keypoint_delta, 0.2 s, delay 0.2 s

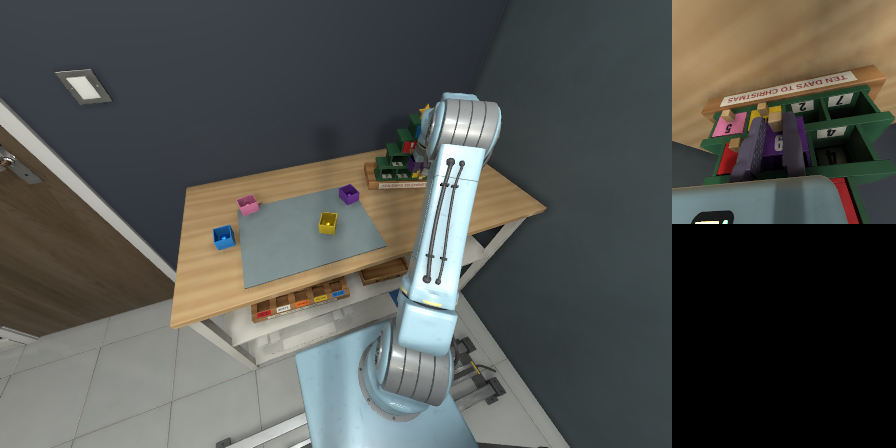R 297 497 711, 0 98 20, -100 1 -4, 21. Base. Camera 626, 0 75 66, 100 0 0

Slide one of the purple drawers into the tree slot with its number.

R498505482498489534498489534 B500500500
